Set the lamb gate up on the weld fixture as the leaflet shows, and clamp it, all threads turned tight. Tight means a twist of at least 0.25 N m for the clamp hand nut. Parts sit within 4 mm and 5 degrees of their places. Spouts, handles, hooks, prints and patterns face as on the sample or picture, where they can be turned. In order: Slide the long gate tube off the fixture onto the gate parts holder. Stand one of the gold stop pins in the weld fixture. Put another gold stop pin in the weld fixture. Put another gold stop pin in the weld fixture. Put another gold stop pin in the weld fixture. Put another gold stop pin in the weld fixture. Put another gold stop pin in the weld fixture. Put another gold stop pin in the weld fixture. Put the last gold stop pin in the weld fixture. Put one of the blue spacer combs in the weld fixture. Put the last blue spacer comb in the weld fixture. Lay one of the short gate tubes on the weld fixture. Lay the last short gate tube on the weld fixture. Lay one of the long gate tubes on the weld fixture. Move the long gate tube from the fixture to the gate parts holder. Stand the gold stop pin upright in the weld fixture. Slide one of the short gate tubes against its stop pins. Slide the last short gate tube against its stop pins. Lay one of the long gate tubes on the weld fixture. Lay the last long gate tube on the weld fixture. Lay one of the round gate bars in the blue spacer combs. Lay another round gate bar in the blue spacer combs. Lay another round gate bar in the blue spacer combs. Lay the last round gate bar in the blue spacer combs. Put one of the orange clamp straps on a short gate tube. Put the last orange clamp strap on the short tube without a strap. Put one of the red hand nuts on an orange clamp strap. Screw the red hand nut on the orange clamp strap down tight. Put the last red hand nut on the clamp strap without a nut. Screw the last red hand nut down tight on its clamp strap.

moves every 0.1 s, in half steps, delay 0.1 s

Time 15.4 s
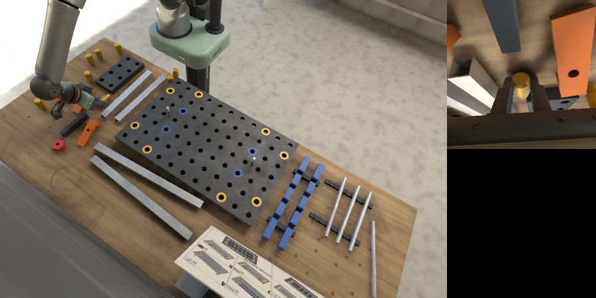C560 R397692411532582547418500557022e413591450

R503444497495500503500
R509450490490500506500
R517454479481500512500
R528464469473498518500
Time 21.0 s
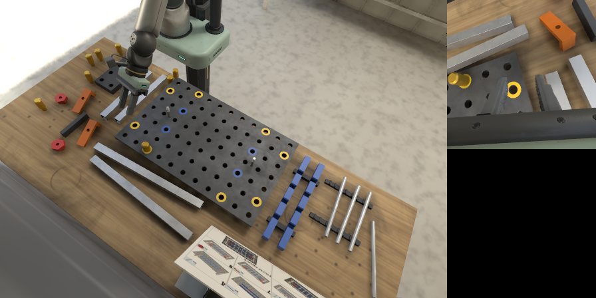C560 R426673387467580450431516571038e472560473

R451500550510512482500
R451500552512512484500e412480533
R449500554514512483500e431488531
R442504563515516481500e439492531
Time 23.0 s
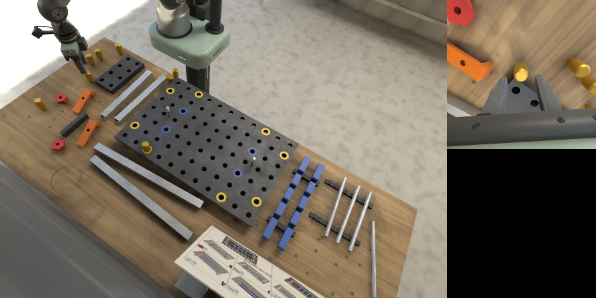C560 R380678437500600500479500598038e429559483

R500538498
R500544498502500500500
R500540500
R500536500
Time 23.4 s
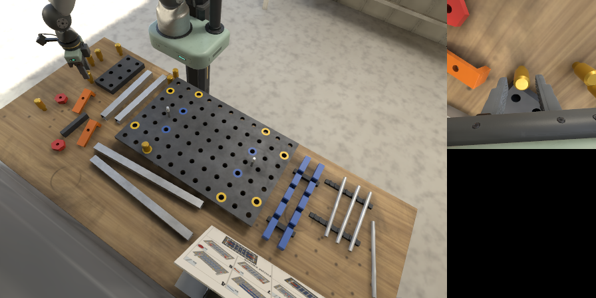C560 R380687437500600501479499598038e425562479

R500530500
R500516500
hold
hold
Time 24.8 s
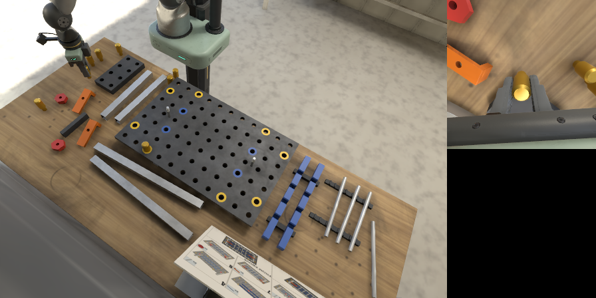C560 R383681434500600500472500596023e430560481

R567484431500464500500
R571492426500462500500
R572492426500462500500
R572492426500462498500
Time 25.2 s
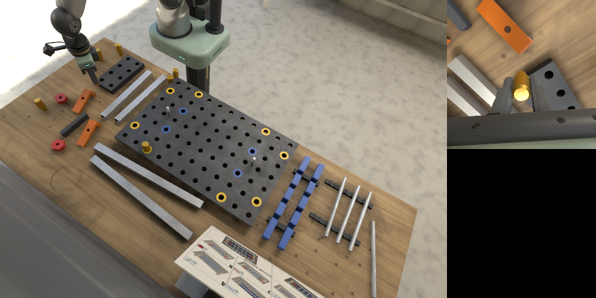C560 R398677418499600500447499585023e435560477

R571492426500464498500
R571492426500464500500
R573492425498462500500
R573492425500462500500
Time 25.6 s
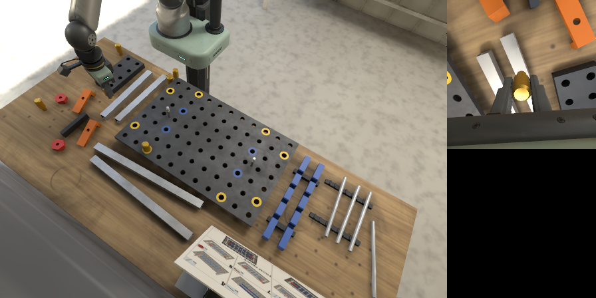C560 R414676402499600501425499566023e437563469

R571492426500464500500
R570494428500464500500
R564500435500466500500
R548518452498472500500
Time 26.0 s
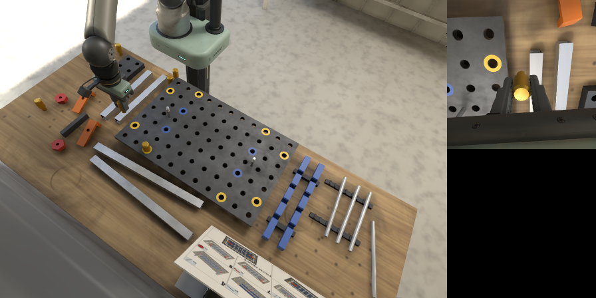C560 R429674386499600501410499543023e440568460

R527530471498480500500
R511522488500488500500
R503506497500496500500
hold
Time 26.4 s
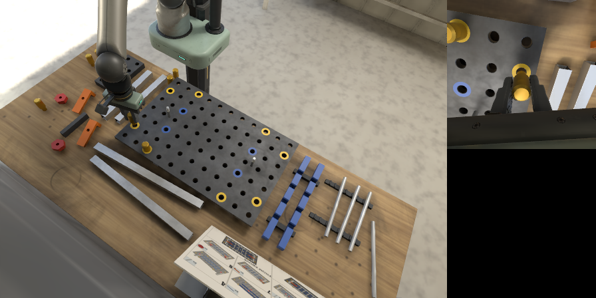C560 R435679380499600500405499530023e441572456

hold
R500508502
R499516504499500498500
R500522502
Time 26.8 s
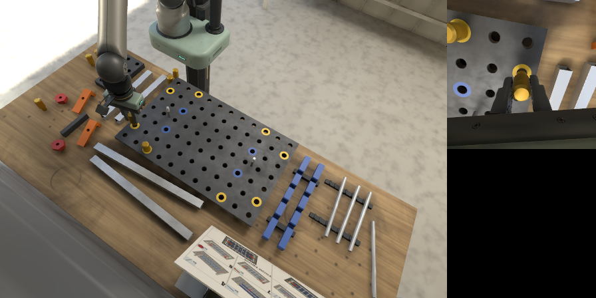C560 R435680380500600500405500530023e440572456

R498522501
R500524500
R500520500
R500512500
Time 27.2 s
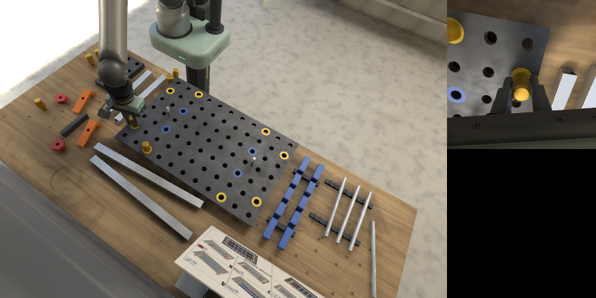C560 R435685380500600500405501530023e439574454

hold
hold
R500502500500500500511
hold
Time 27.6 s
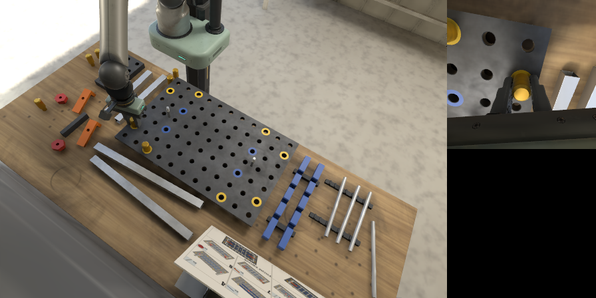C560 R435686380500600500405500530028e439574454

hold
hold
R500482500
R500454500
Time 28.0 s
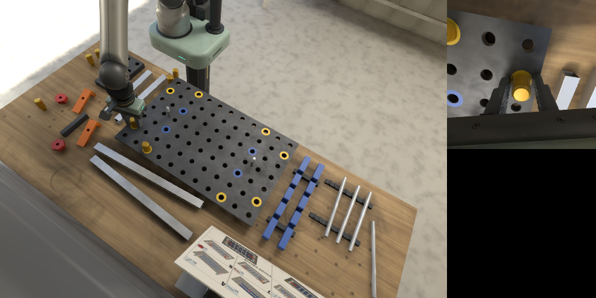C560 R435685380500600500405500530034e440573454

R496434507
R488432518500498500500
R471448536500496500504
R453474563500494500500
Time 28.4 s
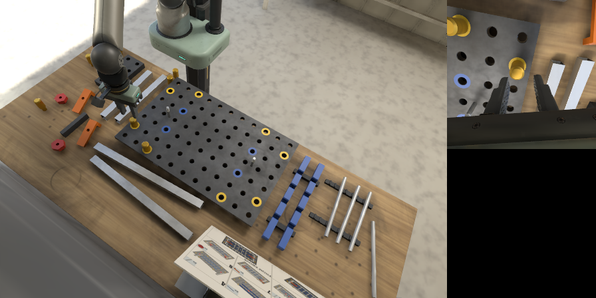C560 R431672385500600499404500529038e440567463

R440492581500492500500
R437500588500492500500
R435502587500492500500
R435502587502492500500
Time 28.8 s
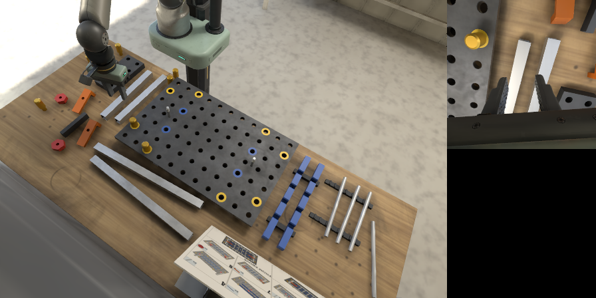C560 R417671403500600499403501523038e437560476

R437502588502492500500
R435502587502492500500
R435502587502492500500
R435504587500492500500
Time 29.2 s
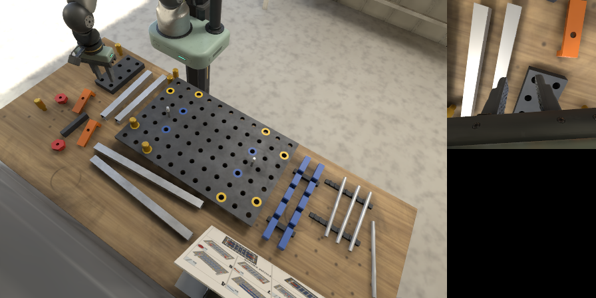C560 R403671423500600500401500517038e435556486

R435504587500494500500
R435502587502494500500
R435502587502492500500
R435502587500492500500
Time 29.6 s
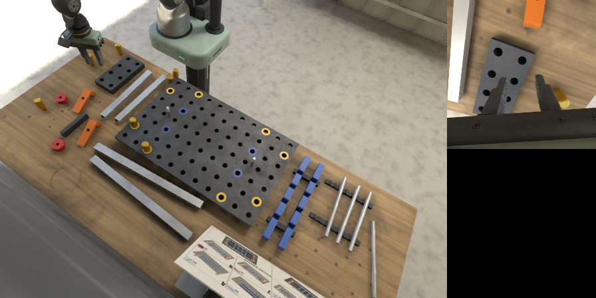C560 R389672442500600500401500511038e434554494

R437504586500492500500
R441504579502492500500
R455514561502494500500
R475532535
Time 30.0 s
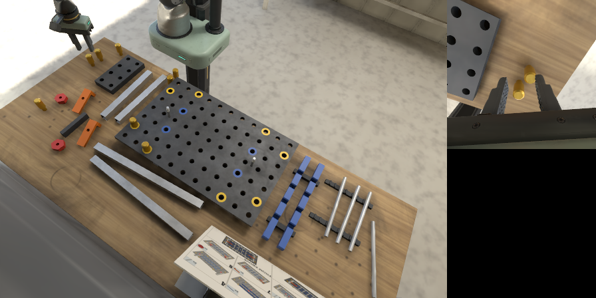C560 R376674459501600500400501506038e430554499

R491534512
R497516503
R500502502500498502500
hold
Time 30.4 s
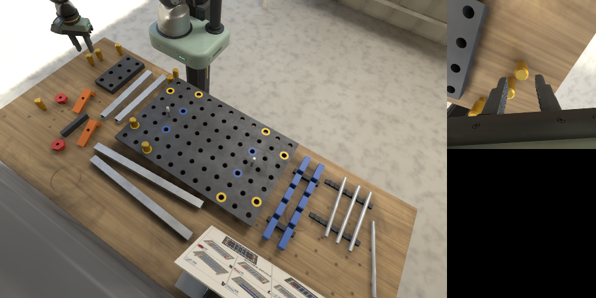C560 R375678461500600500400500505038e427555498

R500500498500500500500
hold
hold
R500500498
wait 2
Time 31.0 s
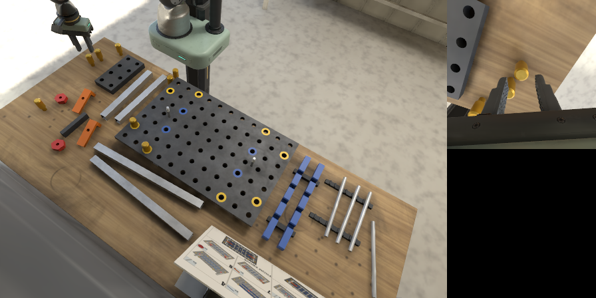C560 R375678461500600500400500505038e427555498

hold
R500518500
R500538500
R499544498
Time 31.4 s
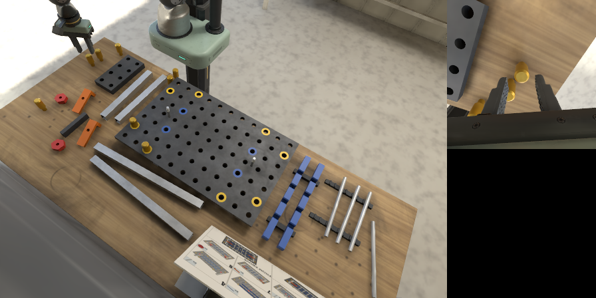C560 R375682461500600500400500505038e425557496

R500542500
R500538500
R500530500
R500516500
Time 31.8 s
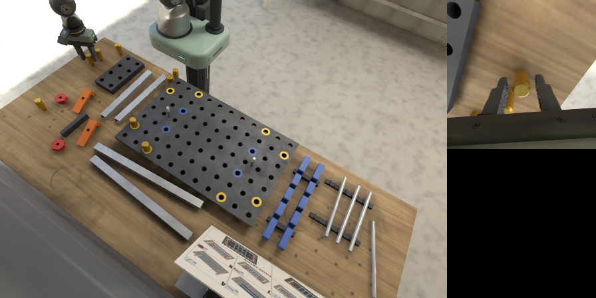C560 R375690461500600500400500505038e419560493

hold
hold
R500500500500500500462
hold
hold
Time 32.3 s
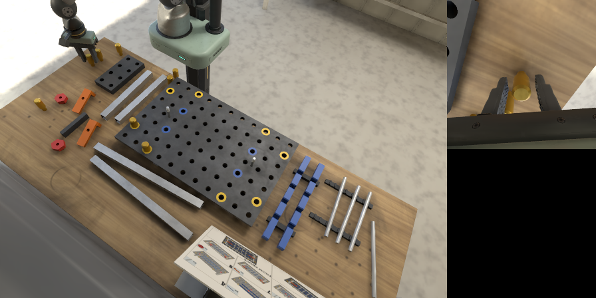C560 R375691461500600500400500505023e419560492

hold
R500494500
R500472500
R505446497
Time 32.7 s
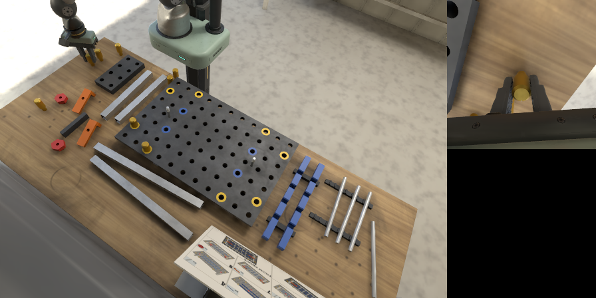C560 R375689461500600500400500505023e421559494

R528442486
R551454473
R576472462
R592486456
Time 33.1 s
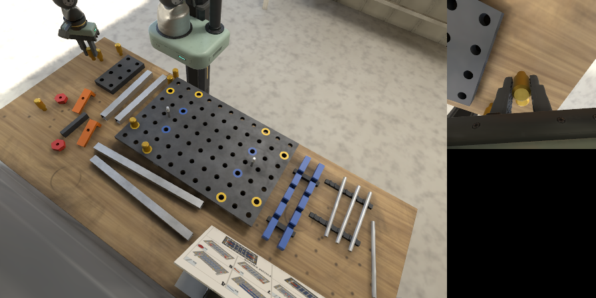C560 R385679455500600500400500505023e432554497

R597492453
R597494453
R599494455
R599492455
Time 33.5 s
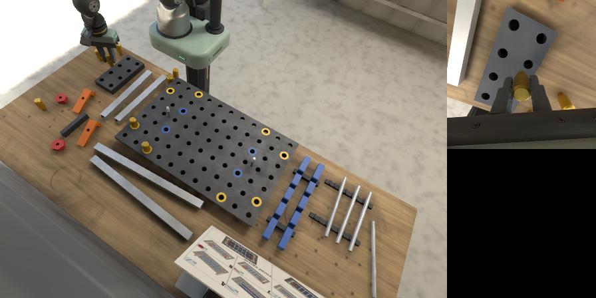C560 R407677445500600500400500505023e441552497

R599492455
R599492455
R600492458
R600492458
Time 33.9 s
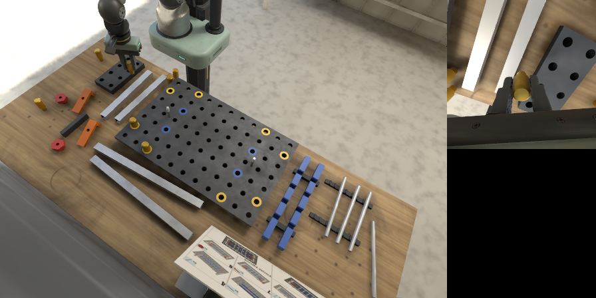C560 R429675435500600500400500505023e447552496

R600494458
R600494458
R597496461
R591500464
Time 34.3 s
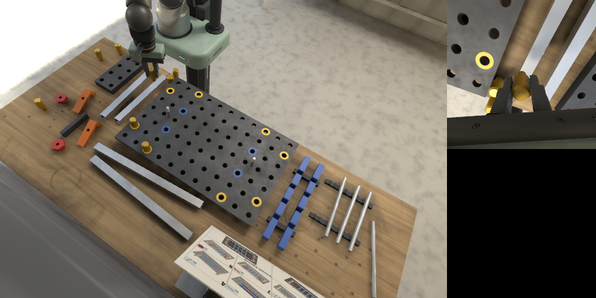C560 R451674426500600500400500505023e450552491

R566516472
R539530484
R516524493
hold
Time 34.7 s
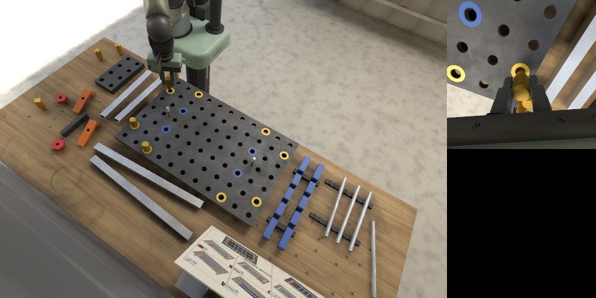C560 R461679422500600500400500505023e451555484

hold
hold
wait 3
R500498502
hold
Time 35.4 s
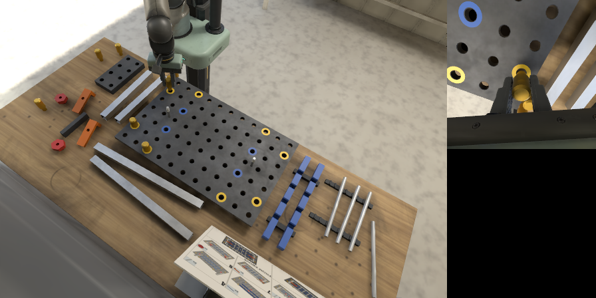C560 R461679422500600500400500505023e451555484

hold
hold
R500508500
R502518500
R502522500
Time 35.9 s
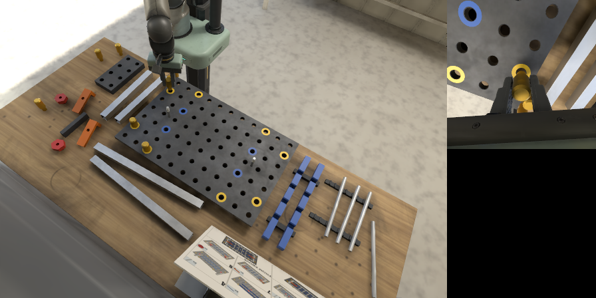C560 R461680422500600500400500505023e451555482

R502522500
R500522500
R500520500
R500512500
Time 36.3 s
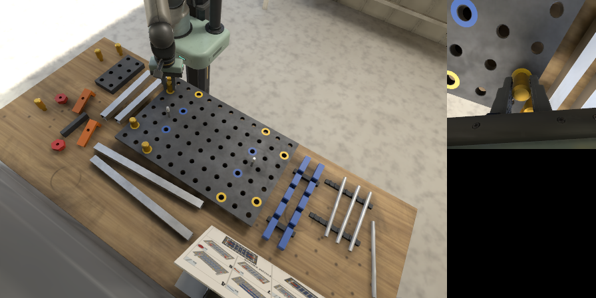C560 R462685422500600500400500505023e450557478

hold
R500500500
hold
R500500500500500500511
hold
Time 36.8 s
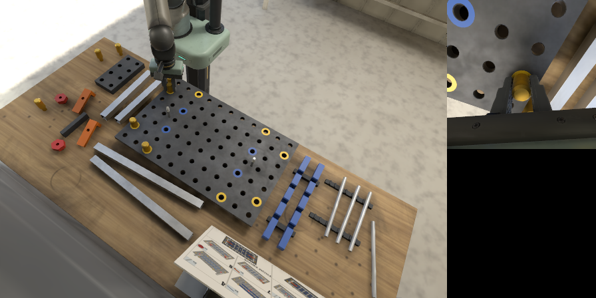C560 R461686422500600500400500505031e450557478

hold
hold
R500496500
R500472500
R498446500
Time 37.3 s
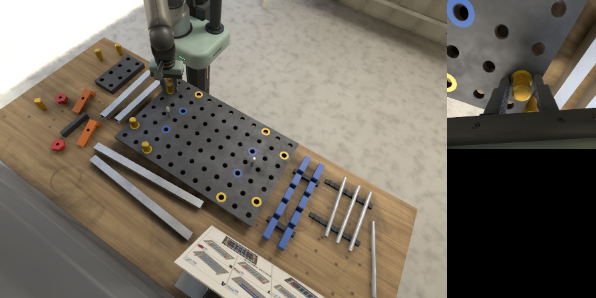C560 R461685422500600500400500505034e450556480

R489436504
R476438507500500500504
R447458514
R419482522
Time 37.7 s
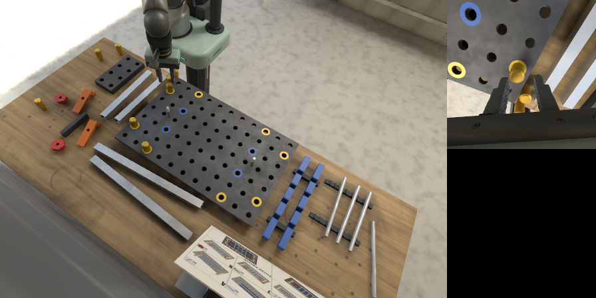C560 R457672423500600500400500504038e451552492

R405496529
R402500533
R403504537
R404504541
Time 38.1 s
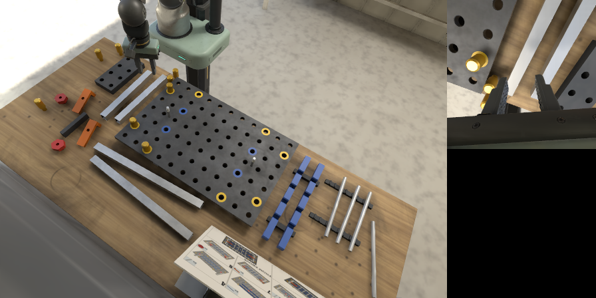C560 R437671430500600500400500505038e449551497

R407502546
R408502551
R410504553
R413502556
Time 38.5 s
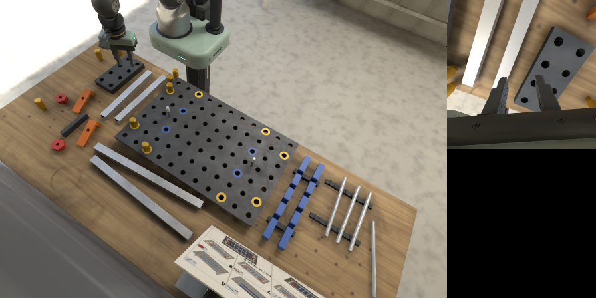C560 R416671441501600500400501505038e446551500

R416502561
R418502563
R419502565
R423504568
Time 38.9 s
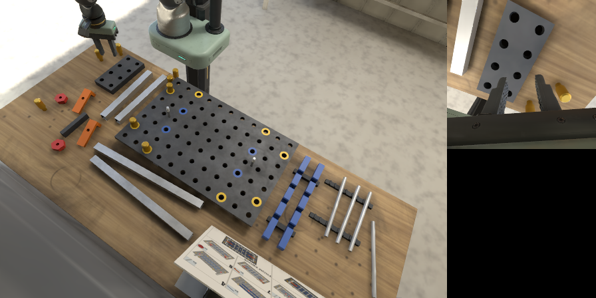C560 R397672454501600500400501505038e442551502

R431506568
R441510560
R462522538
R481534518
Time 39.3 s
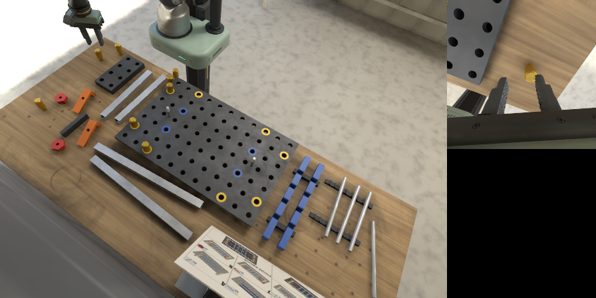C560 R383674468501600500400501505038e437552503

R495524505
hold
R502500500
hold
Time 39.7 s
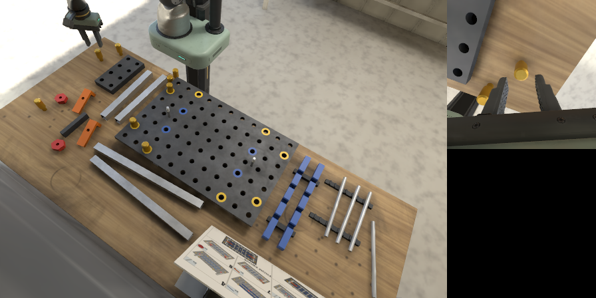C560 R382678469500600500400500505038e434553501

hold
hold
R499518498
R499538498501500502500
R500546498
